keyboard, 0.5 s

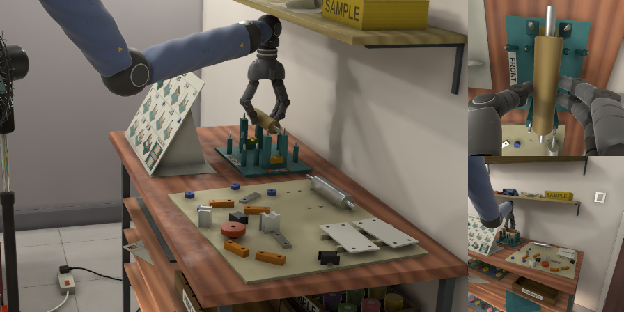R 110 567 2177, 0 100 0, 94 0 34, 34, tips 0 -30 176, 15 27 178, -15 27 178. Base. Camera 1464, 1 30 95, 100 -4 0

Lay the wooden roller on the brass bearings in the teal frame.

> f48 s1 x15
